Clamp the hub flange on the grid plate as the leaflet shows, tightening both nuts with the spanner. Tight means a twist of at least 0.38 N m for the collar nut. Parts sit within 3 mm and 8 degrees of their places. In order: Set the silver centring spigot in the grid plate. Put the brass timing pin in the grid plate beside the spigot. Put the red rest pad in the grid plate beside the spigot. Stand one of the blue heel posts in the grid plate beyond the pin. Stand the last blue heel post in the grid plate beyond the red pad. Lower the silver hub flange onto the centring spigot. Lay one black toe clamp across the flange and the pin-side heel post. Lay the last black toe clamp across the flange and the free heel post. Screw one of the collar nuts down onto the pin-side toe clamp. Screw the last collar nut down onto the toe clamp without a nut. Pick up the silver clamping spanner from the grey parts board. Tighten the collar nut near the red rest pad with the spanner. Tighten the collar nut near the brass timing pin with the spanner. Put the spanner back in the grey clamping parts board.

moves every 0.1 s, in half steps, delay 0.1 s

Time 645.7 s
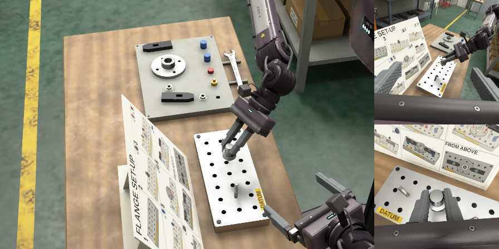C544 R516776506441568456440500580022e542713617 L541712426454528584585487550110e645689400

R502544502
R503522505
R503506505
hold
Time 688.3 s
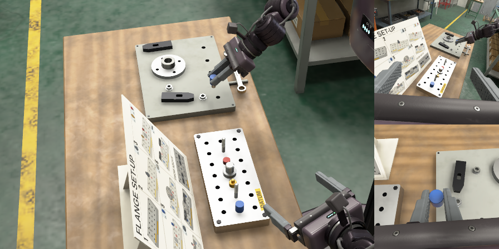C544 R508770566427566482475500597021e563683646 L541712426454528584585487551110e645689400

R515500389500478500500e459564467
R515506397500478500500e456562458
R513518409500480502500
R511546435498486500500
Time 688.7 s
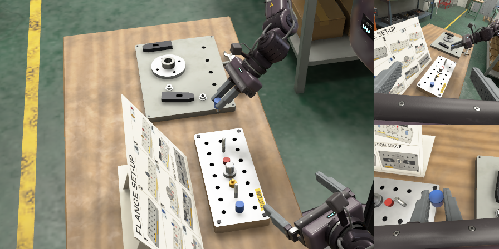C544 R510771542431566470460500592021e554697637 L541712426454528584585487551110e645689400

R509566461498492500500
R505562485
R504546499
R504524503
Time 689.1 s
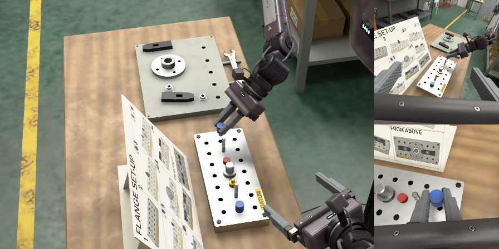C544 R511782534432565466455500589021e552706632 L541712426454528584585487551110e645689400

hold
R502500502
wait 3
R503498505
hold
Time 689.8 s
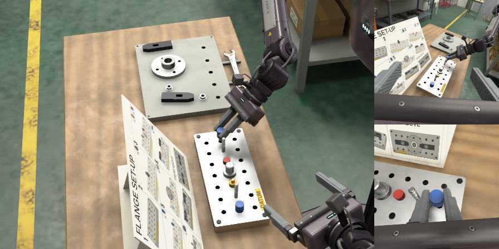C544 R511785534432565466455500589021e552708631 L541712426454528584585487551110e645689400

hold
hold
R501506504
R501512504
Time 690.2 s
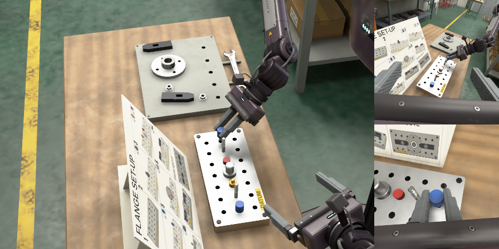C544 R511786535432565466455500589021e552707631 L541712426454528584585487550110e645689400

R501516504
R502518502502500500500
R504520503
R502516502
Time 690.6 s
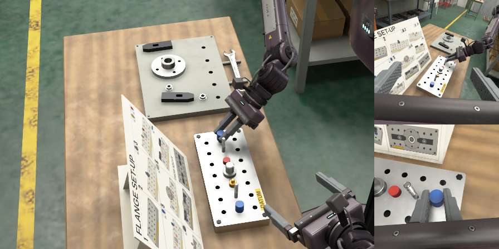C544 R511790535432566466455499589021e552710630 L541712426454528584585487551110e645689400

R502510502
R504502503
R504500503
hold
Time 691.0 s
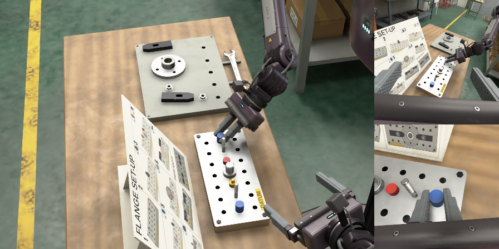C544 R511791535432565466455500589021e552710629 L541712426454528584585487550110e645689400

R502500502500500500511
hold
hold
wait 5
R502482502
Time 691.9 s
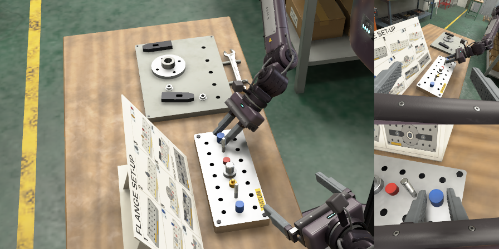C544 R511792535432566466455499589032e552710629 L541712426454528584585487550110e645689400

R502462502
R498440510
R493428519500500500526
R485440542
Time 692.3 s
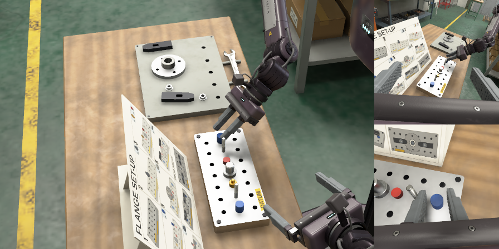C544 R511784536432566466455499589032e552706632 L541712426454528584585487550110e645689400

R475462565
R466480582498502500500
R460492593
R459498599
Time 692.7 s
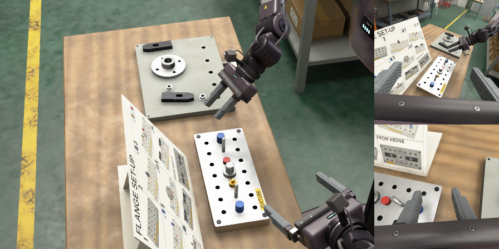C544 R505774551432566467456500590058e560687644 L541712426454528584585487550110e645689400

R459498599500500502500
R460498597
R460498597
R459500599
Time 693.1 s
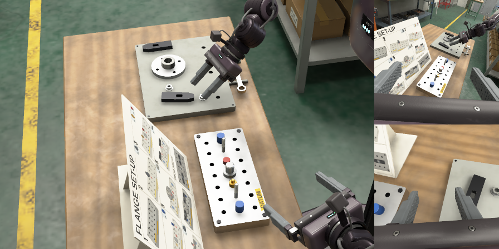C544 R496774573432565466456500590058e567675648 L541712426454528584585487551110e645689400

R459500599
R460500597500502500500e519480507
R460502597e513488504
R460502597e510496504
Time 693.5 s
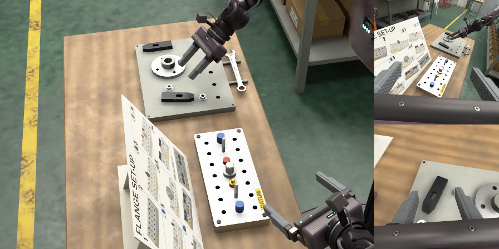C544 R487774594432565467456500590058e571670649 L541712426454528584585487551110e645689400

R461508597500500502500e500502500
R463516587
R471532574
R477532553
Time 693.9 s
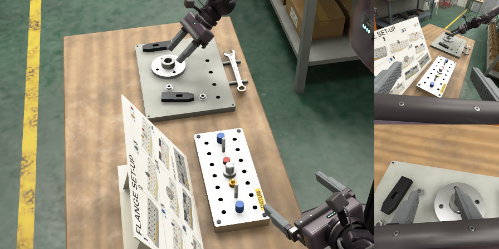C544 R479777612431564467456500590058e570670649 L541712426454528584585487551110e645689400

R486526534
R495514515
hold
hold
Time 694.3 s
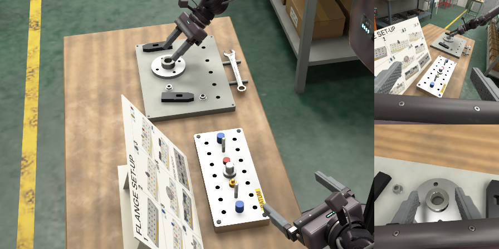C544 R475783621431564466456500590058e567675648 L541712426454528584585487551110e645689400

hold
hold
R502498500
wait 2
R502498498
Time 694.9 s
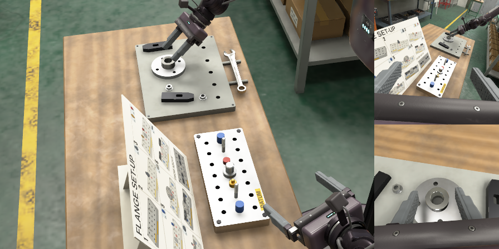C544 R476782621431564467457500590058e567675648 L541712426454528584585487551110e645689400

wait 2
R498506498
R493516495
R491528494
R493536495
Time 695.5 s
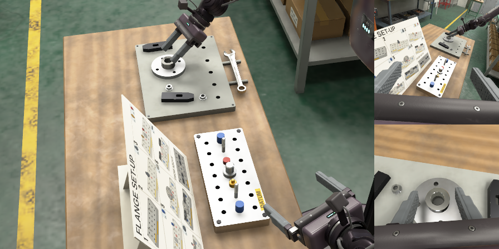C544 R474785620431564467456500590058e565679647 L541712426454528584585487551110e645689400

R496532497
R500520500
R502508500
hold
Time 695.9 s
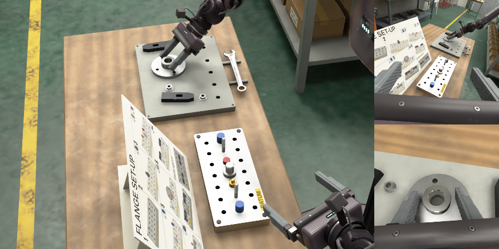C544 R473791620431564467456500590058e562683646 L541712426454528584585487551110e645689400

hold
R502498500500500500460
R502498500500500500460
R502498500500500500460
hold
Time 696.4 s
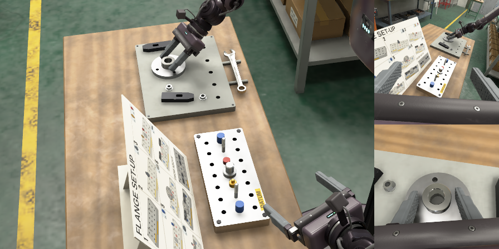C544 R473791620431564467456500590052e562683646 L541712426454528584585487551110e645689400

R502496498500500500460
R502496498500500500490
R502496498500500500490
R502496498500500500490
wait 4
R502478498
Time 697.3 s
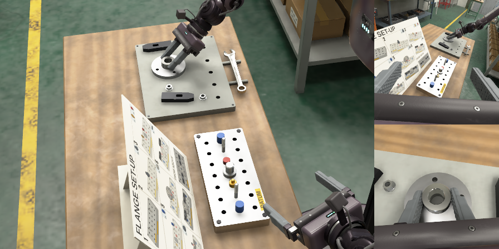C544 R473792620431564467457500590044e563683646 L541712426454528584585487550110e645689400

R505456495
R508432477500502502500
R520420455500504502500
R530436430499506504500
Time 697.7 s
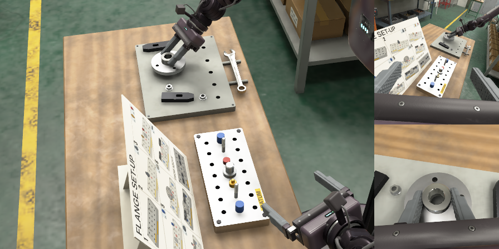C544 R474785618432565468457500590044e566677647 L540712427454528584585487550110e645689400

R537460415499508504500
R541478401498508502500
R539480399498508502500
R541482397498508500500
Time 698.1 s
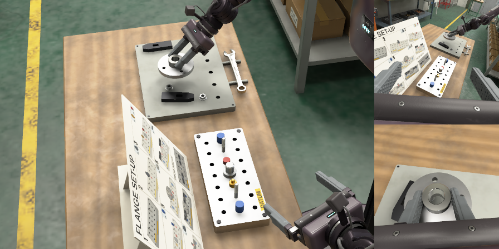C544 R481776600429565472463499593044e569672648 L541712426454528584585487551110e645689400

R541482397498508500500
R543482398500508502500
R545486398500508502500
R543486398498508502500
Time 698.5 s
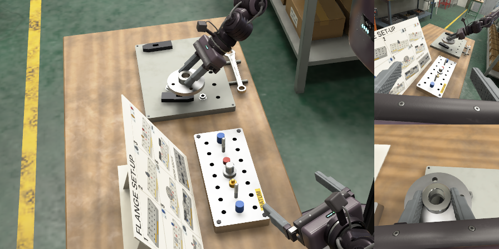C544 R489774577428565477469499595044e565677647 L541712426454528584585487550110e645689400

R541486397498508502500
R543488398498508502500e450572457
R543490398498506502500
R541490397500506502500
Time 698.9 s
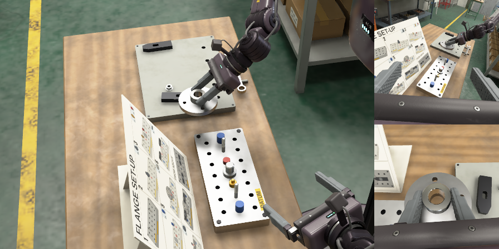C544 R498772552426564482477500597044e553696637 L541712426454528584585487551110e645689400

R545492398500508500500
R545494398498510500500
R543494398498508502500
R541494401500508502500
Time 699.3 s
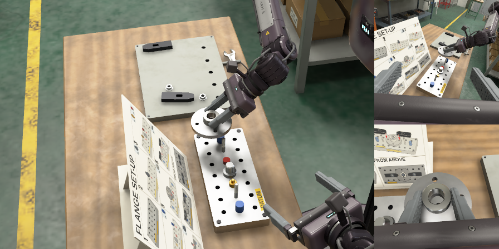C544 R507771529425565487484500599044e535708611 L541712426454528584585487551110e645689400

R538496409500508502500
R536504421500506502500
R531512438500504502500
R520520465
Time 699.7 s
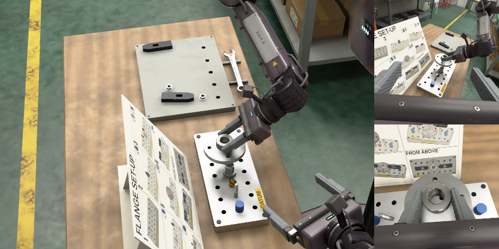C544 R514773509424565492489499599044e528710586 L541713425454528584585487550110e645689400

R510528488498502502500
R504518501
R504502503
hold
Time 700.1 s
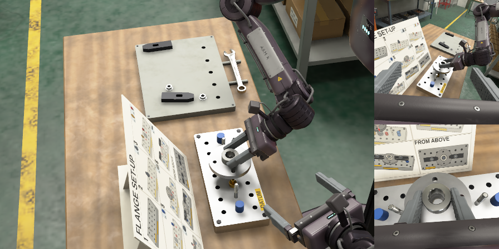C544 R516778506424565493490500600044e529713583 L541712426454528584585487550110e645689400

R504494503
hold
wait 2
R501494506
hold
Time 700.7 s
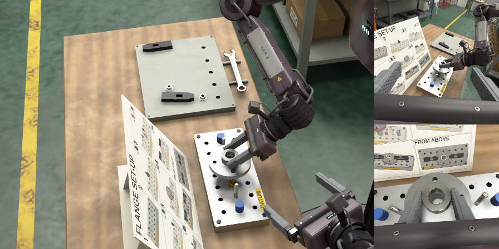C544 R516778506424565493490500600044e529713583 L541712426454528584585487550110e645689400

hold
hold
R506502501
R506512501
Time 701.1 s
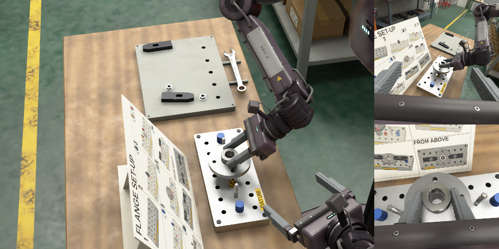C544 R516779506424565493490500600044e529713583 L541712426454528584585487550110e645689400

R506518503
R503518505
R503520505
R504518503
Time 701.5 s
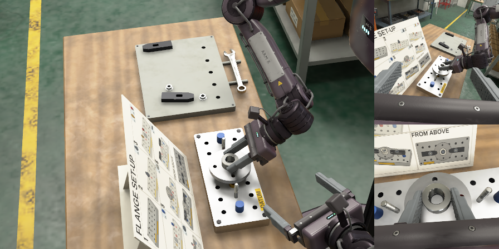C544 R516784506424564492490500600044e531716583 L541712426454528584585487550110e645689400

R504510503
hold
R504496503500498502500
hold
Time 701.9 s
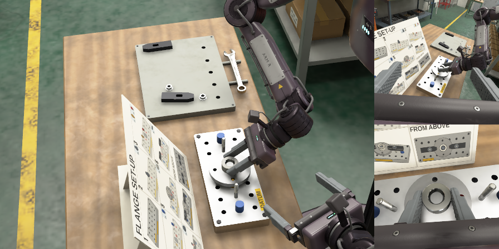C544 R516786506424564492490500600044e532718583 L541712426454528584585487550110e645689400

hold
R501500504500500500511
hold
hold
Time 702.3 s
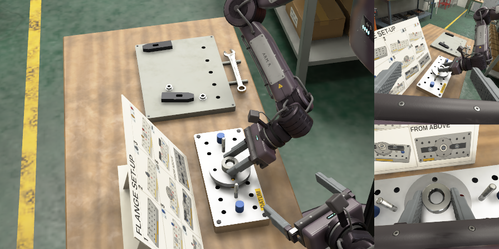C544 R516786506424564492490500599044e532718583 L541712426454528584585487550110e645689400

hold
hold
R502500502
hold
hold
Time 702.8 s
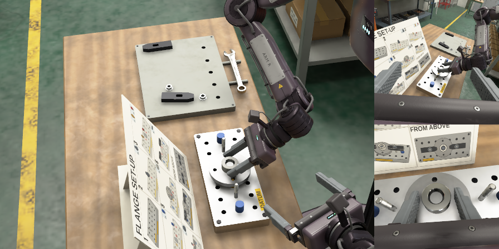C544 R516786506424564492490500599055e532718583 L541712426454528584585487550110e645689400

R501484504
R499466508
R492450523500502500500e484470513
R485444542500504500489e483464528
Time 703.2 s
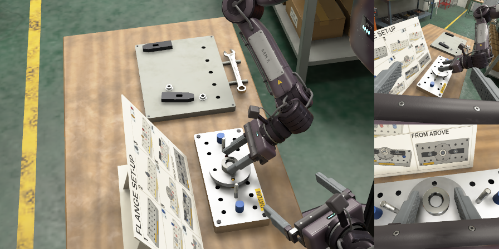C544 R515780508424564493490500600055e529713585 L541712426454528584585487550110e645689400

R478460561500504500500
R468482580500506500500
R462494591500506500500
R462498595500506500500
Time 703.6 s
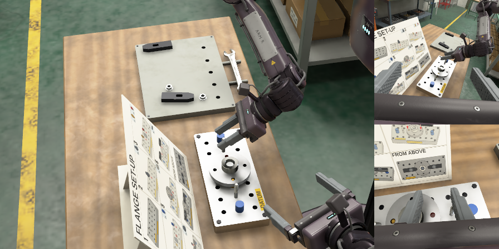C544 R509774521424565495493500600044e528708595 L541712426454528584585487550110e645689400

R462500595500506500500
R462502595500506502500
R461504597500506502500
R460504597500506502500
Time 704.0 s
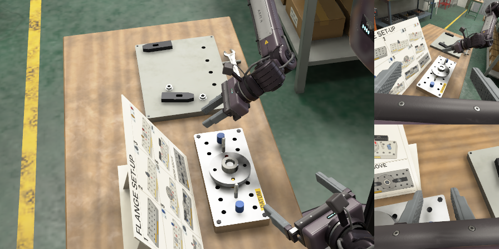C544 R499775545424564499499500600044e546708625 L541712426454528584585487551110e645689400

R460504597500506500500
R460506595498506500500
R462510595498506500500
R462514593500504500500
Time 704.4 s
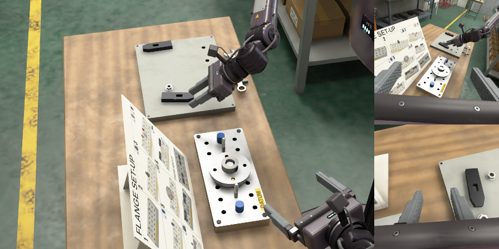C544 R492776564423564502503500600044e556701637 L541712426454528584585487551110e645689400

R466526583500504500500
R472536570
R479534551
R488526533
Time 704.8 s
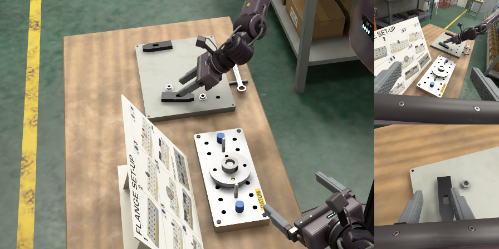C544 R484783581424564504505500600044e559693642 L541712426454528584585487551110e645689400

R495514515
hold
hold
hold
hold
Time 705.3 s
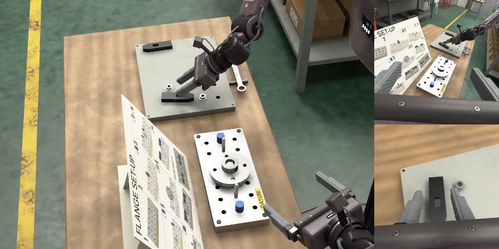C544 R483786584424564504505500600044e560693642 L541712426454528584585487550110e645689400

hold
R502498498
hold
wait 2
R496508501
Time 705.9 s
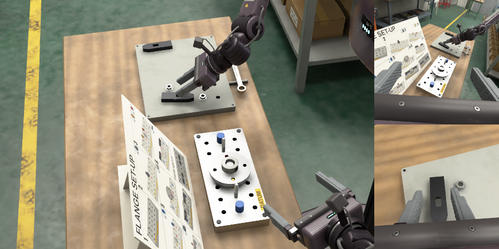C544 R483785583424564504505500600044e560693642 L541712426454528584585487551110e645689400

R491518503
R489530502
R492536501
R496530499
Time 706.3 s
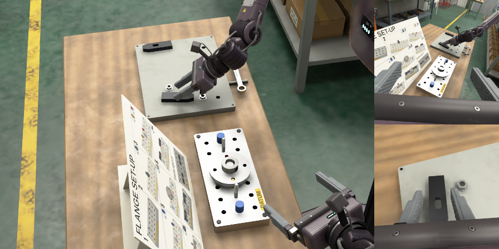C544 R481792583424564504505500600044e559698640 L541712426454528584585487551110e645689400

R500520502
R502510502
hold
hold
